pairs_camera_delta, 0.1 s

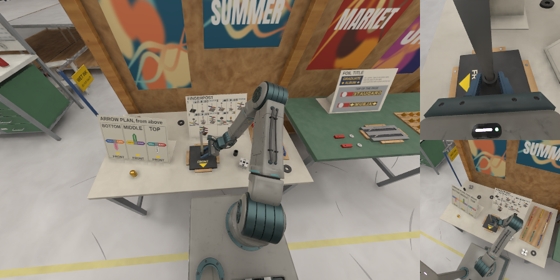R -48 93 920, -72 46 52, -6 -79 61, 37. Base. Camera 833, 0 -61 -80

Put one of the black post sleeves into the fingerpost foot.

position x=+2 y=+1 z=+0 rotation rx=-0.1 ry=+0.0 rz=+0.0 grip=+17
